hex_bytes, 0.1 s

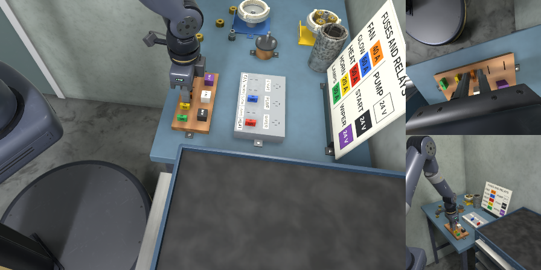R -47 572 500, -1 100 0, 16 0 99, 22. Base. Camera 605, -1 84 55, 100 1 0

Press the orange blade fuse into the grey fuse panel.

800800800800800800FFF800800800
